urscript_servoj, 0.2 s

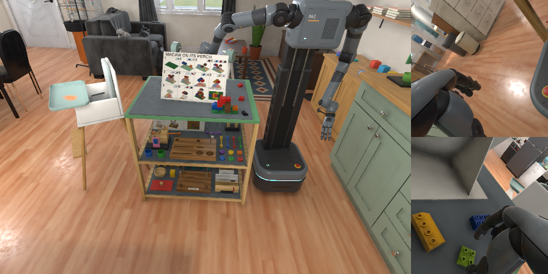R joints -19 81 -117 70 120 64 50, -178 -718 853, 0 1 -100, 49 -87 0, 27, tips 17 17 123, 26 76 125, 6 44 75, -13 40 67. L joints -28 23 -46 55 42 30 -40, 112 260 535, 19 14 -97, -85 52 -9, 96, tips 17 13 122, 29 -106 123, 6 -107 125, -18 -107 121. Torso joints 771. Base. Camera 1532 -633 1520, -81 1 -59, -1 100 2
servoj([-0.3273, 1.4217, -2.0345, 1.2237, 2.0898, 1.1130, 0.8640]) # right
rq_move(184) # right
set_thumb([0.017, 0.017, 0.123]) # right
set_index([0.026, 0.076, 0.125]) # right
set_middle([0.006, 0.044, 0.075]) # right
set_ring([-0.013, 0.040, 0.067]) # right
servoj([-0.4884, 0.4066, -0.7967, 0.9612, 0.7367, 0.5176, -0.7056]) # left
rq_move(0) # left
set_thumb([0.017, 0.013, 0.122]) # left
set_index([0.029, -0.106, 0.123]) # left
set_middle([0.006, -0.107, 0.125]) # left
set_ring([-0.018, -0.107, 0.121]) # left
set_torso([0.771])
set_base([0.000, 0.000, 0.0000])

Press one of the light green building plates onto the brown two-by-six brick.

servoj([-0.3298, 1.3771, -2.0132, 1.1793, 2.1084, 1.0834, 0.8606]) # right
set_index([0.026, 0.075, 0.125]) # right
set_middle([0.006, 0.044, 0.074]) # right
servoj([-0.4885, 0.4067, -0.7964, 0.9618, 0.7368, 0.5168, -0.7058]) # left
set_base([0.000, 0.000, 0.0001])
